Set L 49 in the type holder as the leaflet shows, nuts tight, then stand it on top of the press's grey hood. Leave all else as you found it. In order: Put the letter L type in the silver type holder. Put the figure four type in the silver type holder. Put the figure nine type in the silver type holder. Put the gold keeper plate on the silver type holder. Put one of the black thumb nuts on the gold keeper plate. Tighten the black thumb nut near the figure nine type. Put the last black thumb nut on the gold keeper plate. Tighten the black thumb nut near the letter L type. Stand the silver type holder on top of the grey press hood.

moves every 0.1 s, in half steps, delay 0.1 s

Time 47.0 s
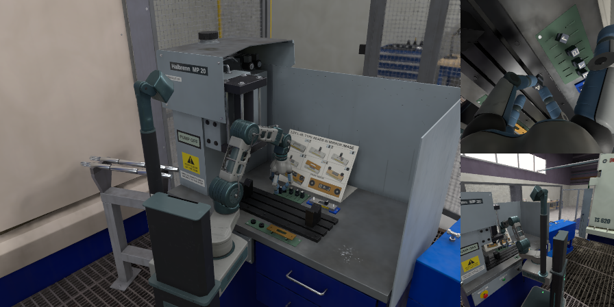C525 R552740657499600500581501441012t500487658i624500638m500517657r451500657e506643610

R479532451499510499500
R487534469
R495530487
R500522497499498501500
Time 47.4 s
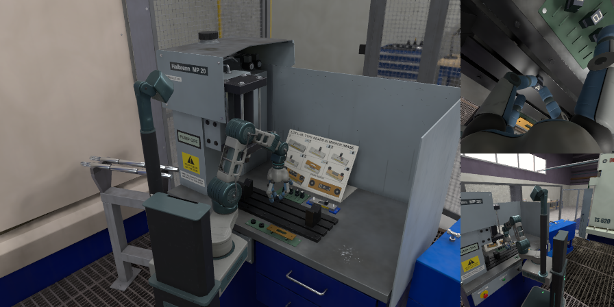C525 R548747648500600500575500434012t500487658i624500638m500517657r451500657e504642608

R500514500
R500506500500500500500
hold
hold
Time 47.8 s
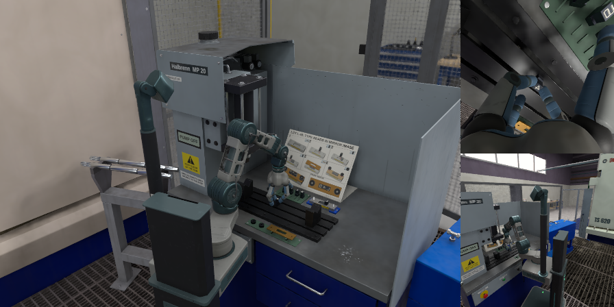C525 R548749648499600500576500435012t500487658i624500638m500517657r451500657e505642609

R500500500500502500500t500503498m500496498
Rt500499500m500499500
R500498500t500498500m500502500
Rt500496500m500504500
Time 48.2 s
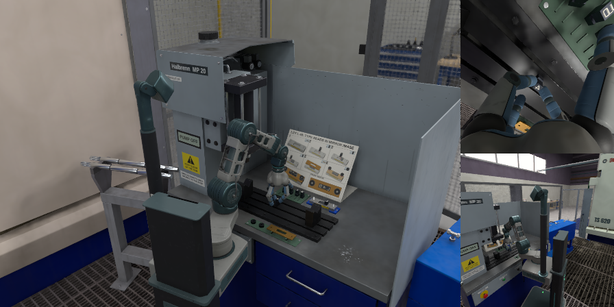C525 R548749648500600500575500434014t500485658i624500638m500518657r451500657e505642609

R500498500500498500500t500489499m500510500r479500502
Rm500508500r460500500
Rt500494500m500503501r450500494
Rr457500489
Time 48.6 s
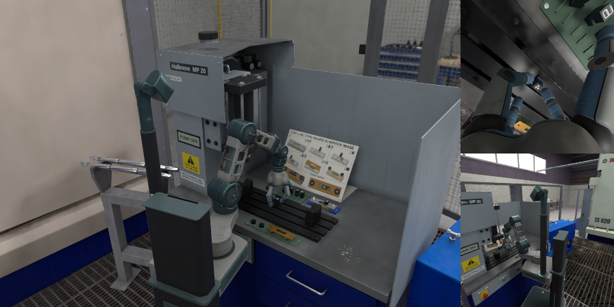C525 R548749648500600500576500435032t500475657i624500638m500526657r423500660e505642609

R500500500500494500500r470500487
R500500500500458500500r479500487
R500498500501418501500r486500490
R500498500501398501500r490500492
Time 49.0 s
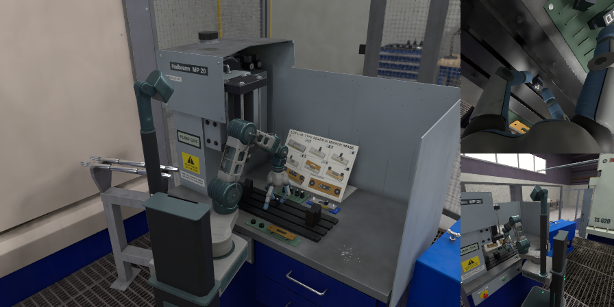C525 R548749648500600499588500452032t500475658i624500638m500525658r384500645e506642608

R501500499500394500500r494500495
R500500500500394500500
R500500500501396501500
R500502500501396501500r499500499
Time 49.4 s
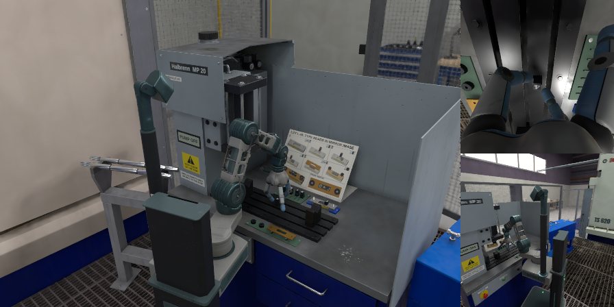C525 R548749648500600500596501529032t500475658i624500638m500525658r377500639e508641607

R500502500500404500500
R500502500500440500500
R500500500500478500500
hold
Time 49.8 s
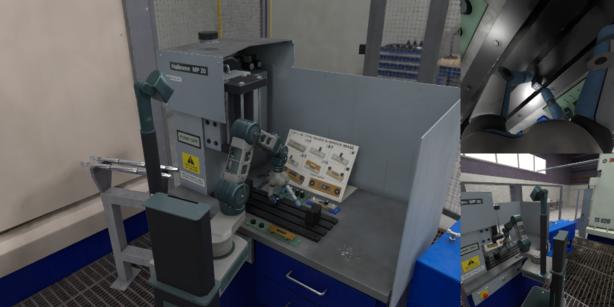C525 R548749648499600500566500576032t500475658i624500638m500525658r376500638e509641606

hold
R500500500t500506500m500493500
Rt500512500m500488500
Rt500506499m500495499
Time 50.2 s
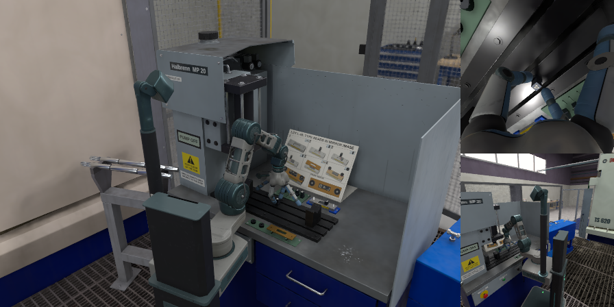C525 R548749648500600500565501576025t500478658i624500638m500522658r376500638e509641606

Rt500505498i498500502m500492497r501500501
Rt500508496i496500504m500486493r504500504
Rt500512494i493500506m500481490r507500506
R500496500i493500505m500483491r507500506
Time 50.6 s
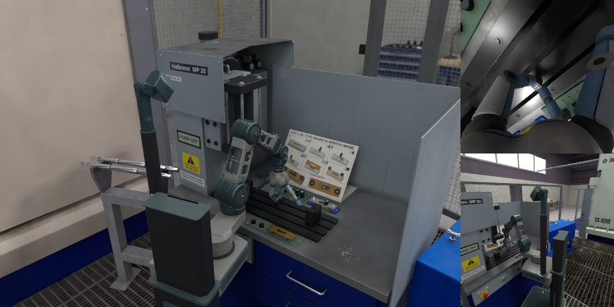C525 R548749648500600500565501576010t500485656i621500641m500514656r378500640e509641606

R500482500i493500505r507500505
R503466500i493500505r507500505
R523460499i493500505r507500505
R550464499i493500505r507500505
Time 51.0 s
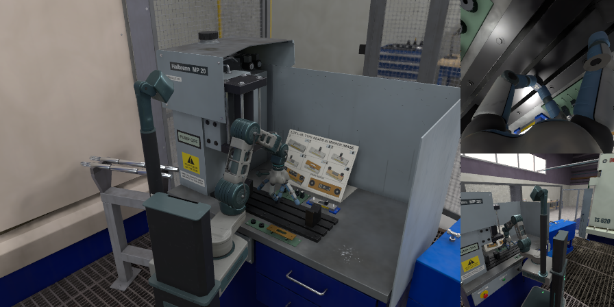C525 R549744648500600500565500576010t500485656i613500647m500514656r387500647e508640604

R578480498i493500504r507500505
R596492499i493500504r506500504
R605498498i492500504r503500501
R605500498i493500504r499500499
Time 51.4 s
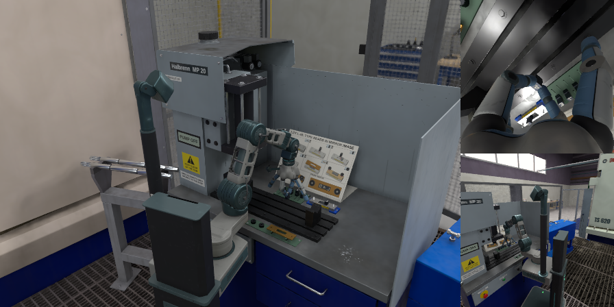C525 R566740648499600499565501576010t500485656i604500652m500514656r395500653e521644606

R603500497i494500503r501500500
R603502497r504500502
R605502495
R602504498r505500502
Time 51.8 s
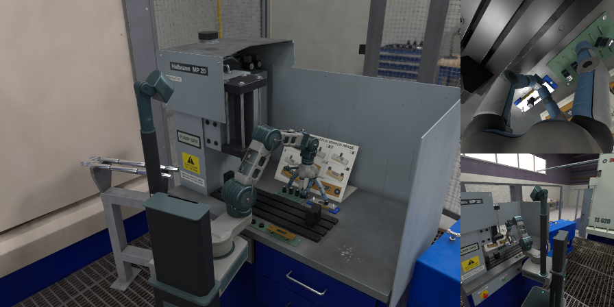C525 R589741648499600499565501576010t500485656i598500656m500514656r397500653e537653608

R586508498
R564514499r504500502
R533520500
R510526501
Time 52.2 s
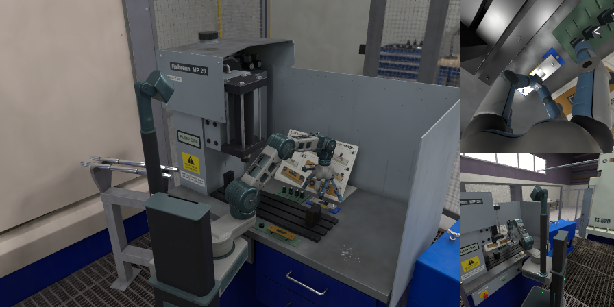C525 R605743647499600499565501576010t500485656i597500656m500514656r402500655e548662609

R501520501
R500512500
R500506500
hold
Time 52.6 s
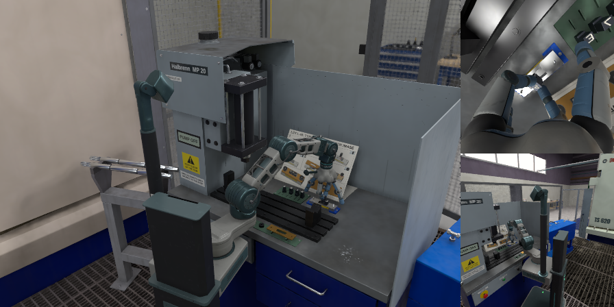C525 R606747647499600500565501576010t500485656i597500656m500514656r403500656e548663609

hold
hold
Rt500510496i508500496
hold
Ri508500496
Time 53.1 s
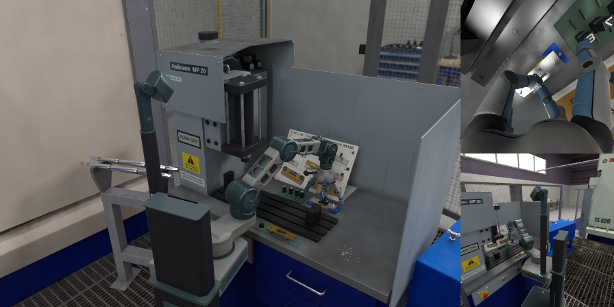C525 R606747647500600500565501576010t500485657i603500653m500514656r403500656e548663609

Ri507500496
Ri507500495
Ri507500495
Ri507500495
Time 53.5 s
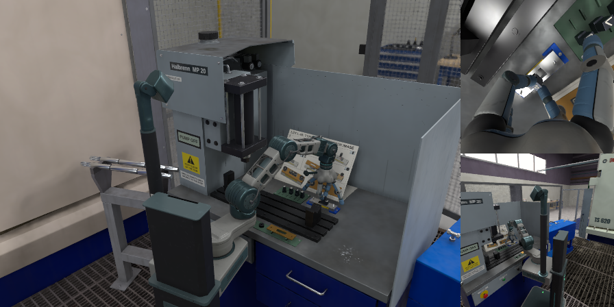C525 R606747647500600500565501576010t500485657i611500648m500514656r403500656e548663609

Ri507500495
hold
hold
Ri507500494
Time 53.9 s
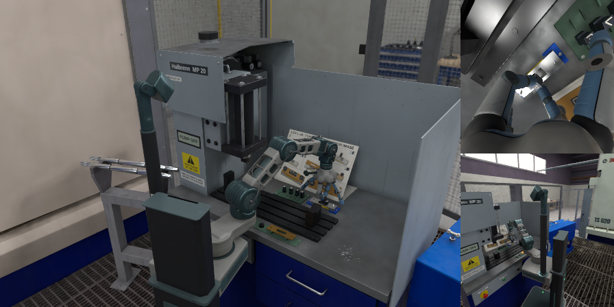C525 R606747647500600500565501576010t500485657i617500644m500514656r403500656e548663609

hold
Ri506500495
Ri505500496
hold
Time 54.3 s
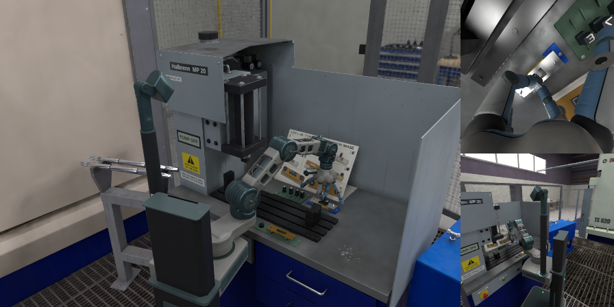C525 R606747647500600500566501576010t500485657i625500637m500514656r403500656e548663609

hold
Ri502500498
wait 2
R500500497
hold
R500502497
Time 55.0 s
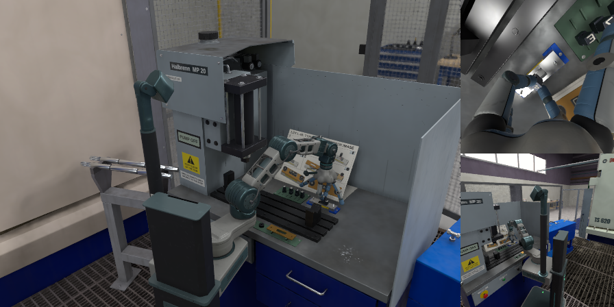C525 R606747647500600500565501576010t500485657i628500635m500514656r403500656e548663609

R500504500
R500506500
R500508500
R500508500
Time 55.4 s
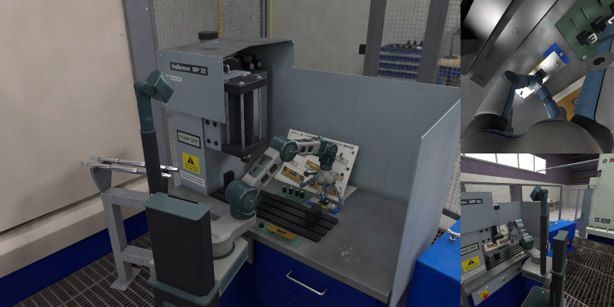C525 R606749647499600500565501576010t500485657i628500635m500514656r403500656e548663609

R500506500
hold
hold
R500500500
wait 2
R501504499
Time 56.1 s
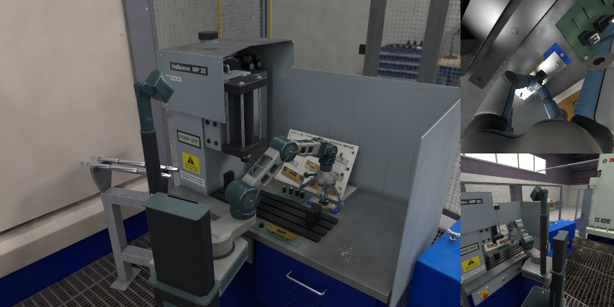C525 R606750647500600500566501576010t500485657i628500635m500514656r403500656e548664609

R501510499
R501512499
R501510499
R501508499
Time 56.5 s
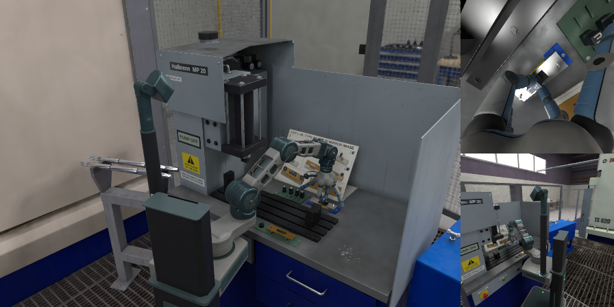C525 R606752647499600500565501576010t500485657i628500635m500514656r403500656e549664609

hold
hold
R501502499t500507497i502500498m500487494
R501502499500502500500t500502499i501500499m500496498
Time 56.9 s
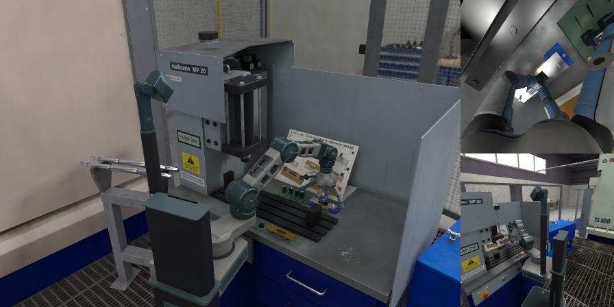C525 R606752647499600500565501576010t500486657i628500635m500514656r403500656e549665609

Rt500499500i500500501m500501500
R501498499500500500500t500497500m500503500
R501482499t500495500m500505500
R500466500500494500500t500492500i498500502m500507500r487500493
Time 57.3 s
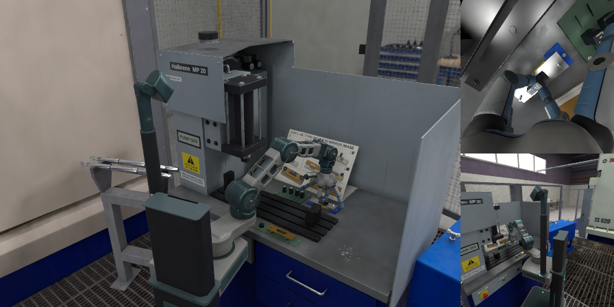C525 R606752647499600500566501575015t500483657i628500635m500517657r403500656e549664609

R495454506500470500500t500494500r482500489
R491450510500444500500i497500503r482500488
R480454519500422500500r486500490
R470460527500408500500r490500493
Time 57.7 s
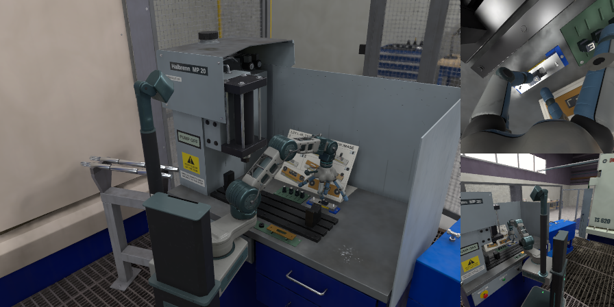C525 R605742648500600500542500591028t500476657i625500637m500523657r385500646e546661608

R462472536500402500500r493500494
R458480540499402501500
R457488542499402501500r498500498
R457490542501402501500
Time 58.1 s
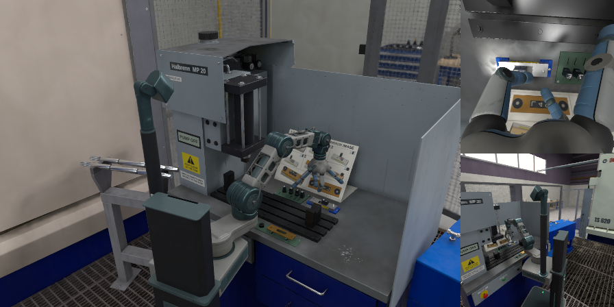C525 R597736656500600499470501596028t500476657i624500638m500523657r377500639e542658610

R455494540501402501500
R455498540500402500500
R455500543500402500500
R457500542501404501500
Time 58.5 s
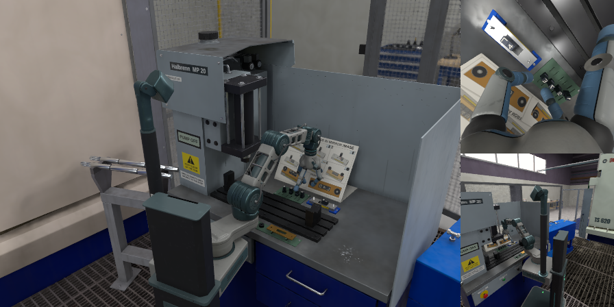C525 R587735665500600500414500550028t500476657i624500638m500523657r376500638e538657613

R457502542501404501500
R457504542500402500500
R455506543500402500500
R458508540501404501500
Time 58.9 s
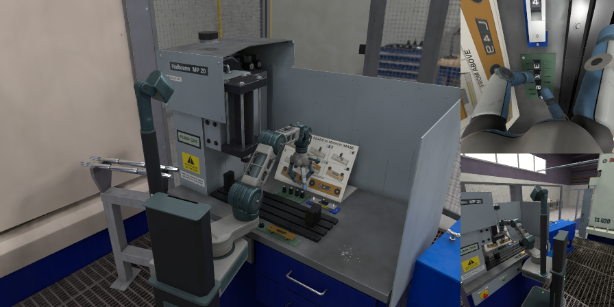C525 R577736674499600499402499480028t500476657i624500638m500523657r376500638e535659617

R465514533501416501500
R473518524501434499500
R484520515501458499500
R493522505500478500500
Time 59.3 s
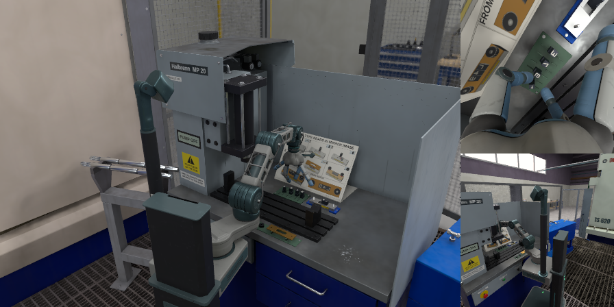C525 R570739680500600499429499430028t500476657i624500638m500523657r376500638e533661620

R500520500501490501500
R500514500
hold
hold
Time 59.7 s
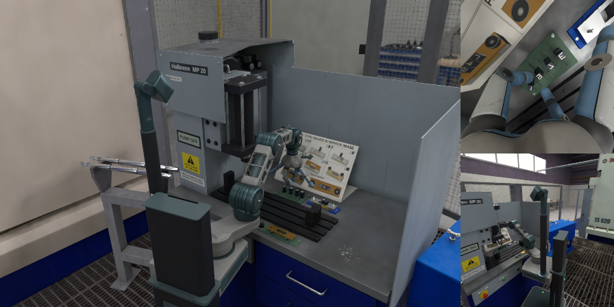C525 R570743680499600500434499425028t500476657i624500638m500523657r376500638e534662620

hold
R501506496
R502516491
R504526493
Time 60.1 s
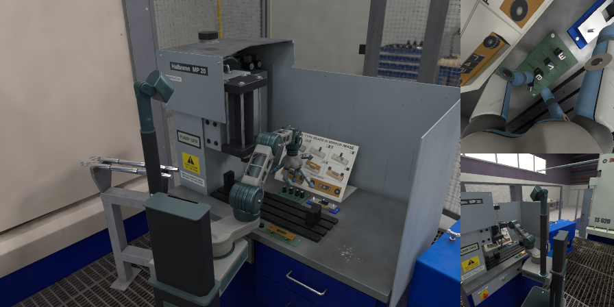C525 R570744680499600500434499425028t500476657i624500638m500523657r376500638e534661620

R503532497
R500532500
R500528500
R500518500
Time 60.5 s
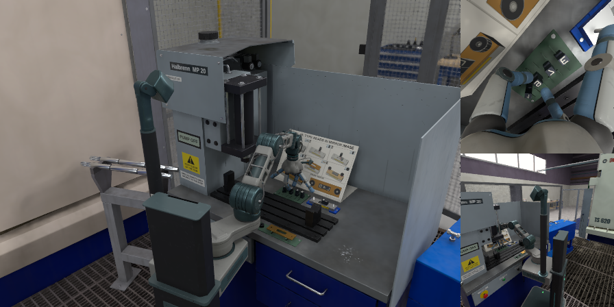C525 R570751679499600500434499425028t500476657i624500638m500523657r376500638e535663621

R500510500
hold
hold
hold
Rt500511500m500489500
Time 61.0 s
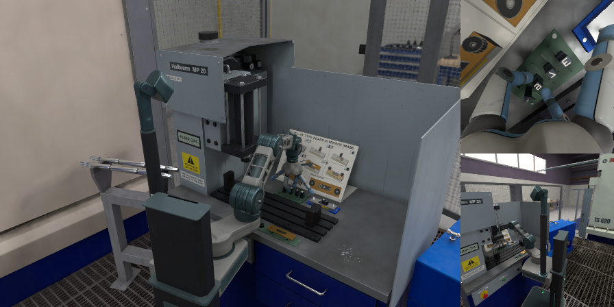C525 R570752679499600500434500425028t500476657i624500638m500523657r376500638e535664621

hold
Rt500501500m500498500
Rt500504498i498500502m500492496r501500501
Rt500508495i495500504m500486492r504500504
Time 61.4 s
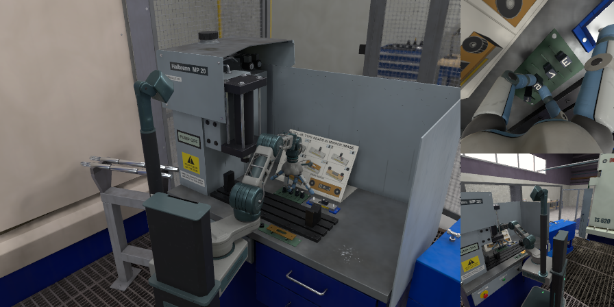C525 R570752679499600500434500425014t500483657i624500638m500516657r376500639e535664621

Rt500512494i493500506m500482490r507500506
Ri493500506r507500506
Ri493500505r507500505
R500490500i493500505r507500505
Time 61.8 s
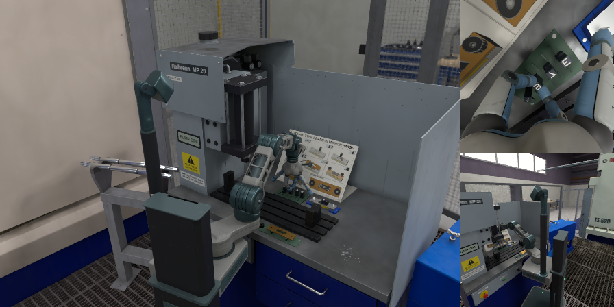C525 R570752679499600500434500425010t500485656i616500645m500514656r384500645e535664621

R500472500i493500505r507500505
R503456497500514500500i493500505r507500505
R505448494499538499500i493500505r507500505
R514452488499564499500
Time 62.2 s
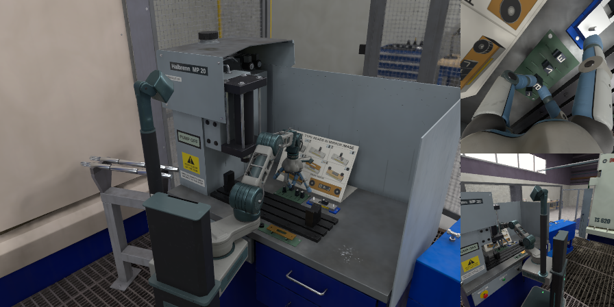C525 R571744679500600500425500434010t500485656i607500651m500514656r392500651e534661619

R523462481500586500500r502500501
R534474469499598501500i500500499r498500498
R538484464499600501500
R538490464500602500500i500500499r502500501
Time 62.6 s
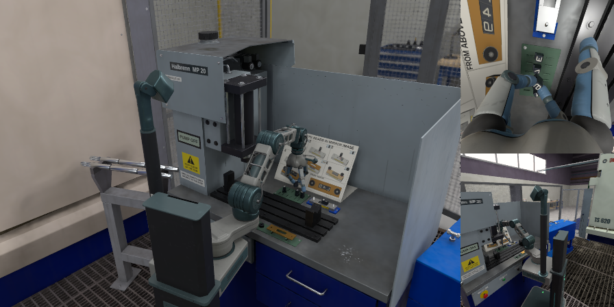C525 R578738673499600500400499497010t500485656i605500652m500514656r393500651e536658616

R538492464499602499500i495500503r506500503
R539496463497600500500i492500504
R541498464499600501500r505500502
R539500463500602500500r505500502
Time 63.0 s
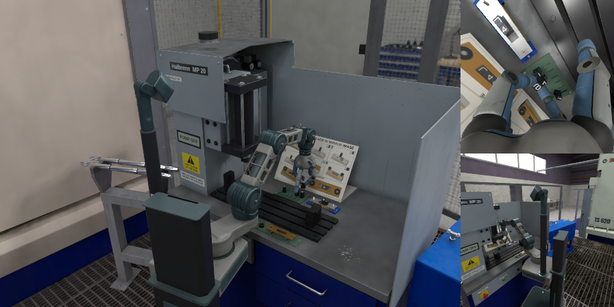C525 R586737665499600500426500567010t500485656i599500655m500514656r399500654e538658613

R541500461499602499500
R539502463499600499500
R538504464500600500500
R539506463500602500500
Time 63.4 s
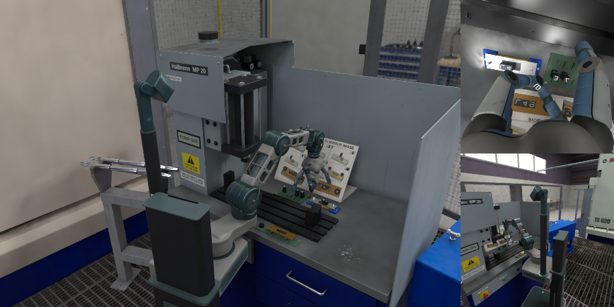C525 R595738657499600500493500600010t500485656i597500656m500514656r402500655e541658611

R539508463499602499500
R533514470499592499500
R523522478500576500500
R515528487500550500500
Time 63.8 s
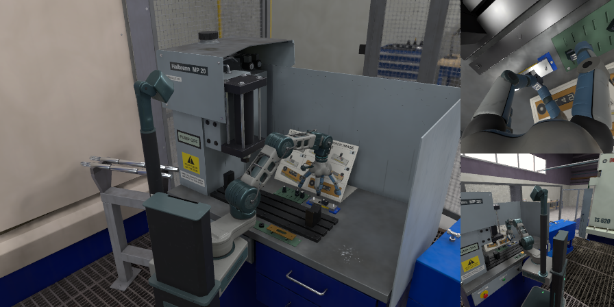C525 R602741651499600500557501582010t500485656i597500656m500514656r402500655e545660610

R507532495500522500500
R500528500
R497518500
R499508499
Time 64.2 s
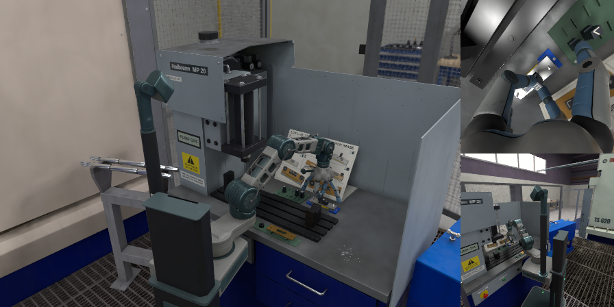C525 R602747650499600500565501576010t500485656i597500656m500514656r402500655e546662610

R500502500
hold
R500500500500502500500
R500500500
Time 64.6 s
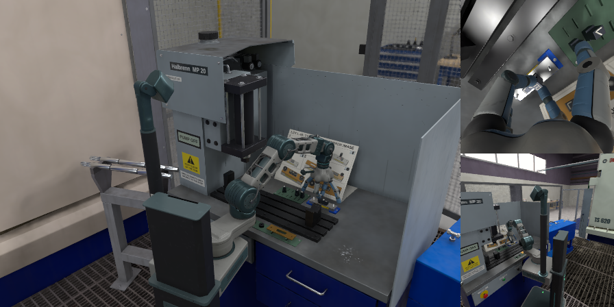C525 R602747650499600500565501576010t500485656i597500656m500514656r402500655e546662610

hold
Rt500509496i508500496
hold
Ri508500496
Ri507500496
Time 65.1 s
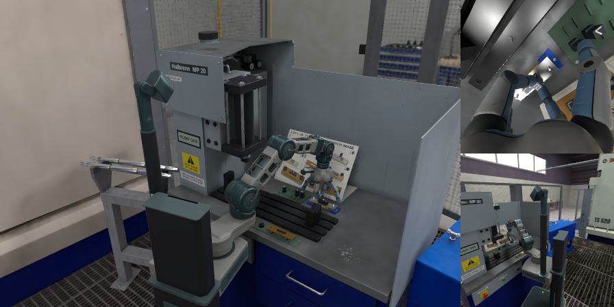C525 R602747650499600500566501575010t500485656i604500653m500514656r402500655e546662610

Ri507500495
Ri507500495
Ri507500495
Ri507500495m500484492
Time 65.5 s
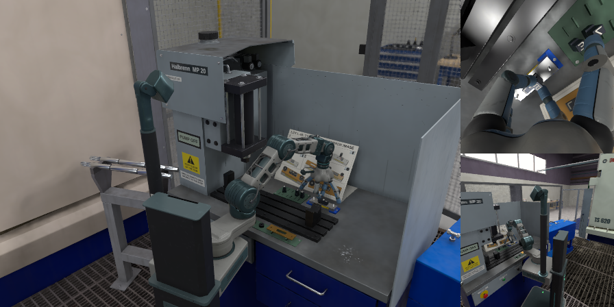C525 R602747650499600500566501575010t500485656i612500647m500514656r402500655e546662610

hold
hold
Ri507500494
hold
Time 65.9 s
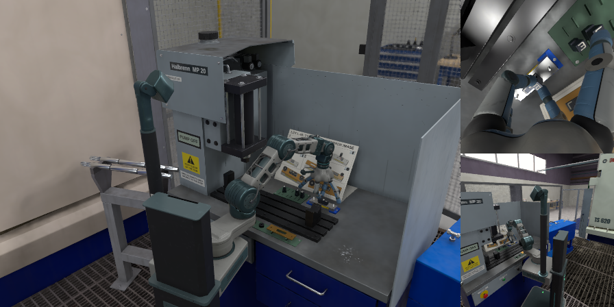C525 R602747650499600500566501575010t500485656i617500643m500514657r402500655e546662610

Ri506500495
Ri505500496
hold
hold
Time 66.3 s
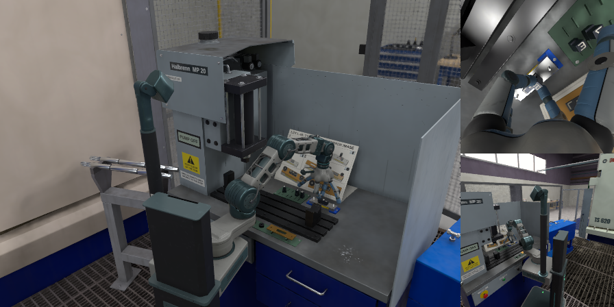C525 R602747650499600500566501575010t500485656i626500636m500514657r402500655e546662610

Ri502500498
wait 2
R503500497
R506500497
R504502498
R501504499
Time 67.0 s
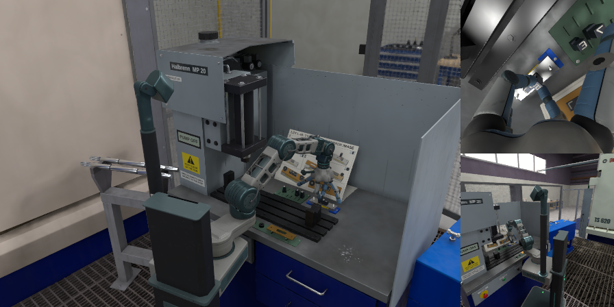C525 R603747650499600500566501575010t500485656i628500635m500514657r402500655e547663610

R499506499
R499508499
R500506500
R500506500
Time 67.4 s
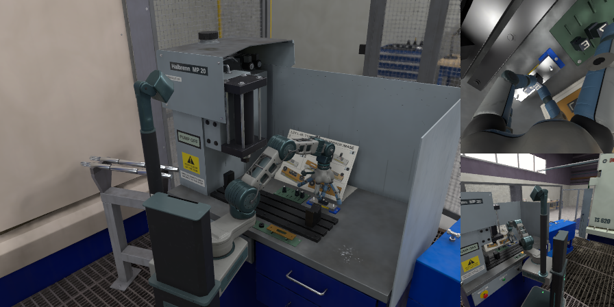C525 R603749649499600500566501575010t500485656i628500635m500514657r402500655e547663610

hold
R500500500
hold
hold
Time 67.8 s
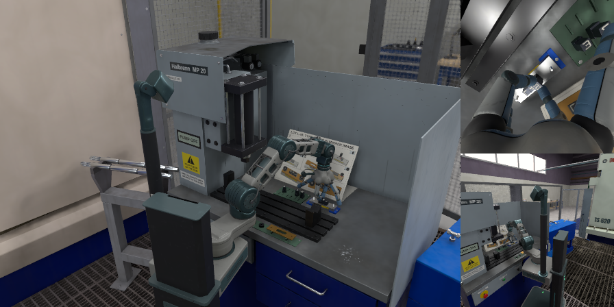C525 R603749650499600500566501575010t500485656i628500635m500514657r402500655e547663610

R500504500
R500510500
R500512500
R500510500
R500506500
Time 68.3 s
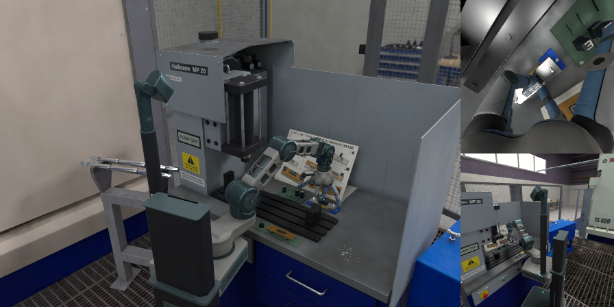C525 R603751650499600500566501575010t500485656i628500635m500514657r402500655e547664611

R500504500
hold
hold
hold
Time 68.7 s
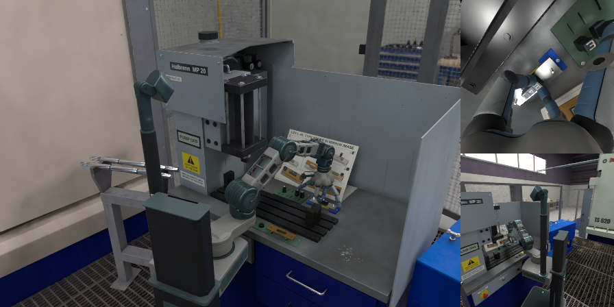C525 R603752650499600500566501575010t500485657i628500634m500514657r402500655e548664611

Rt500505498i501500499m500492496
Rt500499500i500500499m500499500
Rt500498500i500500501m500502500
R500496500t500496500m500504500
R499482499t500490500i499500501m500512500r492500496
R497464497t500480500i498500502m500522500r486500492
